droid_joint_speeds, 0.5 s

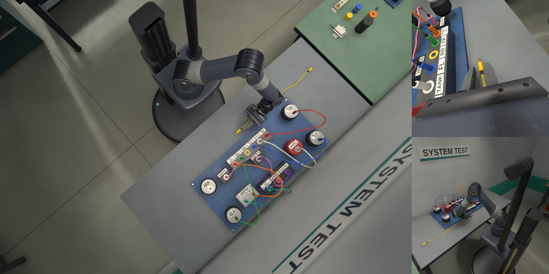R joints -33 51 93 -43 79 -29, 423 58 40, -2 -82 -57, -100 3 -1, 23. Torso joints 500. Base. Camera 466 -250 1370, -10 10 -99, 68 73 0

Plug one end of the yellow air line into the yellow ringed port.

[0.08, 0.10, 0.02, -0.06, -0.12, 0.07, 0.79, 0.000, 0.000, 0.000, 0.000]
